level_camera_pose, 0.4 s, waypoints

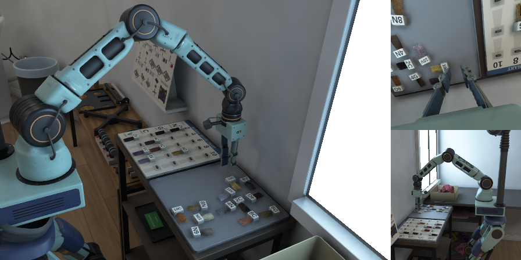R 151 698 1037, 4 100 2, -50 0 87, 31. Base. Camera 760, 3 48 88, 100 -5 0
R538675509504600502450500587031 B500500500

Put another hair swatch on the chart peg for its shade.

R552677500506600503450500587031
